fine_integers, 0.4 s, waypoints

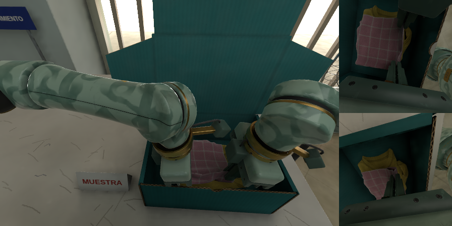R 406 -126 76, 7 17 -98, -100 -1 -8, 3. L 401 -21 76, 6 -21 -98, -100 0 -6, 3. Base. Head 3 42. Camera 220 4 426, 74 4 -67, 5 -100 0
40599,-12642,7607,-21109,20797,1062,277,40096,-2138,7555,21289,-21492,2892,297,0,0,0,516,7336

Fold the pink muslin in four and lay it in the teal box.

40617,-12644,7632,-21114,20800,1059,1777,40110,-2084,7480,21322,-21527,2983,1797,-1,-14,0,516,7333
